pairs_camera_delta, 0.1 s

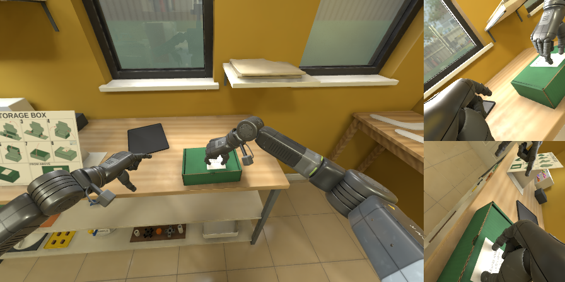R 16 89 638, 0 60 80, -100 0 -1, 23, tips 15 20 125, 15 73 126, 7 43 74, -10 41 66, -21 40 59. L -241 106 536, 21 44 87, -30 88 -38, 71, tips 15 12 123, 15 -106 124, 6 -43 74, -10 -40 66, -22 -39 59. Base. Head 0 35. Camera 1358, 0 -78 -63

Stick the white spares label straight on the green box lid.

R: position x=+1 y=+7 z=+2 rotation rx=-0.2 ry=+0.0 rz=-0.1 grip=-1 thumb thumb_x=+0 thumb_y=+0 thumb_z=+0 index index_x=+0 index_y=+1 index_z=+0 middle middle_x=-1 middle_y=+0 middle_z=+0 ring ring_x=+0 ring_y=+0 ring_z=-1 little little_x=+0 little_y=+0 little_z=+0 | L: position x=-28 y=-1 z=-5 rotation rx=-2.5 ry=-2.0 rz=+4.1 grip=+1 thumb thumb_x=+0 thumb_y=+0 thumb_z=+0 index index_x=+0 index_y=+0 index_z=+0 middle middle_x=+0 middle_y=+0 middle_z=-1 ring ring_x=+0 ring_y=+0 ring_z=+0 little little_x=+0 little_y=+0 little_z=+0
